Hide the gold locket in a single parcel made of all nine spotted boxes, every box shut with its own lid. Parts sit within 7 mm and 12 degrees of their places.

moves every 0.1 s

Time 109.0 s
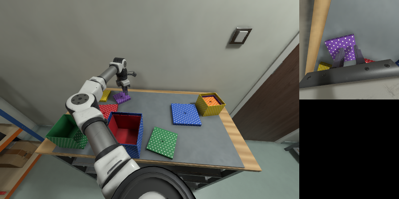C544 R453628404500600500558500419028e442571315

R473506505
R486503503
R495501501
hold
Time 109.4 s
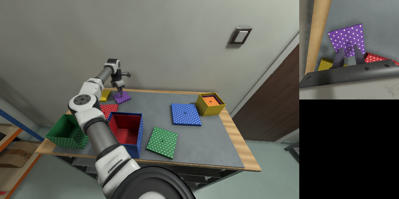C544 R446630406500600500558500419028e443572315

hold
R500505501
R501511502
R501517502499499500500
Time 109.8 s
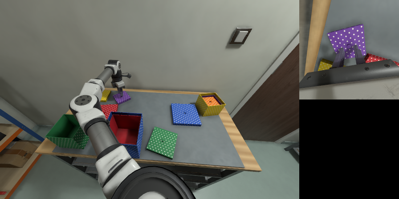C544 R446633406500600500558500419028e443573316

R501517501499499500472
R500512500500500500500
R500505500
hold
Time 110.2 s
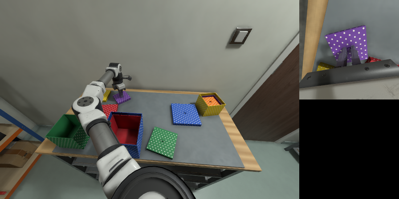C544 R446637406500600500559500419013e444576316

R500501500
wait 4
R506490499
R515480497
R531476494500502500500
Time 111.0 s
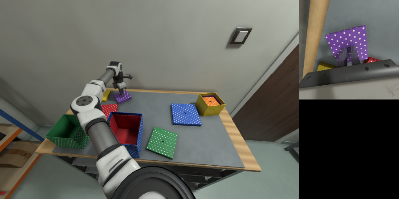C544 R449633406500600500559500419012e443573316

R545480492500504500500
R554484490500506500500e501493501
R556485490500506500500
R556487490500506500500
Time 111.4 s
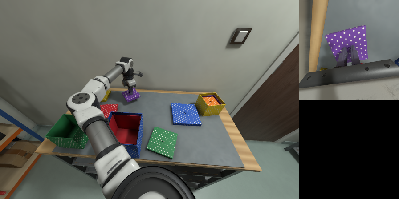C544 R469626402500600500553500415012e443570315

R555487490500506500500
R555487489500506500500
R555487489500506499500
R556487489500506499500
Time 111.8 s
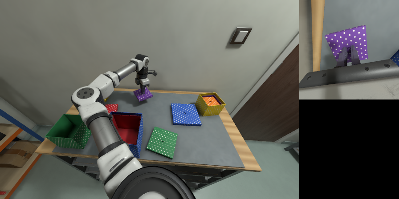C544 R492621397500600500545500411012e448566319

R555487490500506500500
R555487490500505500500
R555487490500505500500
R555487489500506500500
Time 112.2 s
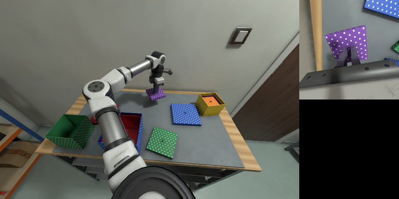C544 R514616393500600500538500408012e457563324

R555487489500506500500
R555487490500506499500
R556488490500506499500
R556488490500506500500
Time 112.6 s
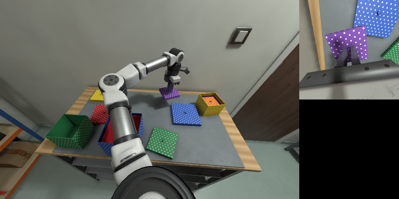C544 R537610388500600500530500405012e469560330

R556488489500506500500
R555489489500506500500
R555492489500506500500
R556495489500506500500
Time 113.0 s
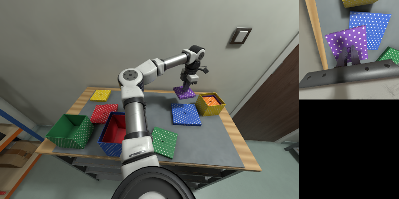C544 R560606384500600500522500402012e486558334

R557497489500506499500
R557499489500505499500
R556500489501505500500
R554502489
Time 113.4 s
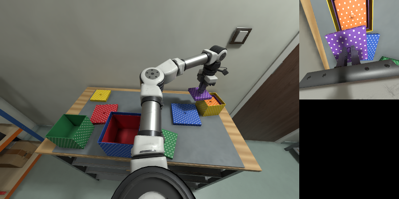C544 R584605379500600500514500401012e506558335

R550504490
R539507492
R526509495
R513506498
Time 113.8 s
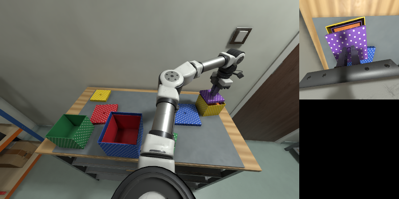C544 R600607376500600500513500401012e521559334

hold
R500500500
hold
R500500500
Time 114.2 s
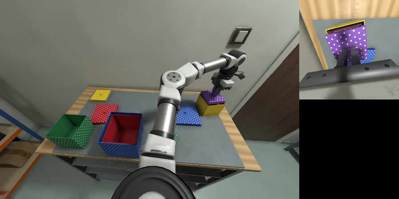C544 R601608376500600500513500401012e522560334

R503501500499501501500
R505504500499501502500
R504510500
R501515500500500501500
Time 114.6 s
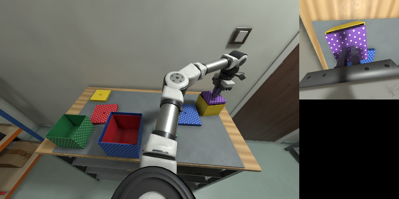C544 R603610376498600499512500401012e525561333

R500517500
R500516500
R500512500
R500509501
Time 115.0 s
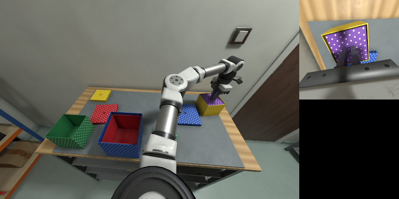C544 R603616376498600499513500401012e525564334

R500506501
R500504501500500500540
R500502501501500500540
R501501500501500500540
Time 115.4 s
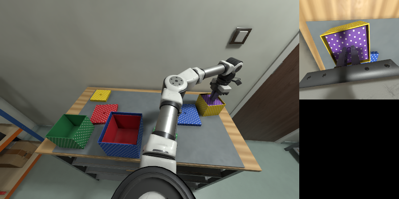C544 R603618376498600499513500401012e525565334

R501500500500500500540
R500500500500500500540
R500500500500500500540
R500499500500500500540
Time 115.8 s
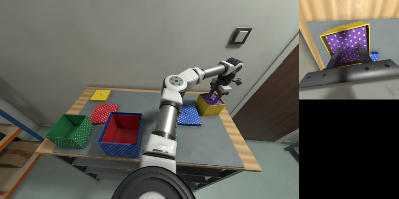C544 R603618376498600500513500401052e525565334

R500500500500500500540
R500500500500500500540
hold
hold
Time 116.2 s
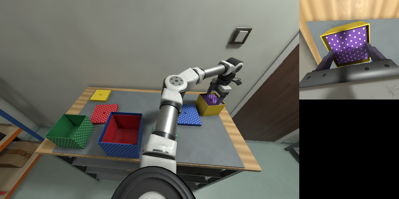C544 R603618376498600499513500401092e525565334

hold
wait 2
R500485500
R498469500
R490455498
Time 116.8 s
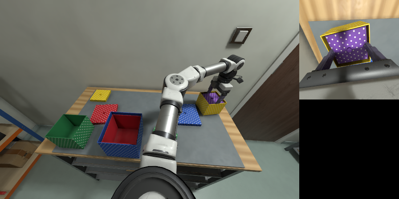C544 R602612376498600499513500401092e525562333

R478454495
R463461492500501500500
R452471489
R445478487500502500500
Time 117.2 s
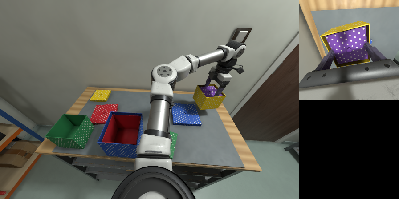C544 R589597373498600500511500401092e510553334

R444479486
R444480486500502500500e443491494
R444480486
R444480486499502500500
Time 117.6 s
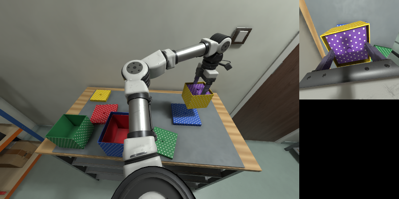C544 R566589367498600500509500400092e487549331

R444480486
R444480486500502500500
R444480486500502500500
R444479486
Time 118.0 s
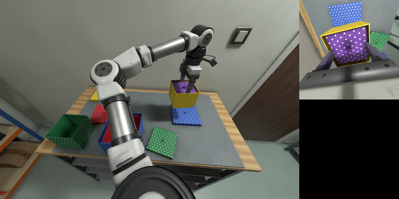C544 R544582361498600500506501400092e466546324

R444480486499501500500
R444481486499502500500
R443482486
R442484486500502500500e460492461
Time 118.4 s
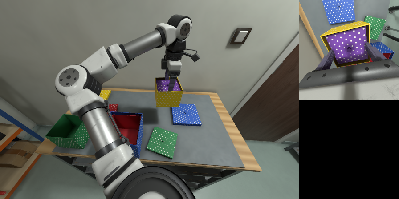C544 R521574355498600500504500400092e448545312

R442488486500502500500e462492458
R442492485500502500500e464498459
R442496485e467497455
R441498485499502500500e470499454
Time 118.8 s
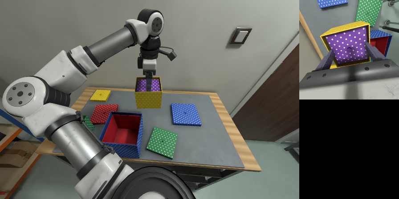C544 R497571349498600500501500400092e433543294

R441499485e474497452
R442499485500502500500e477498452
R442499485e480503456
R442499484500502500500e484503457
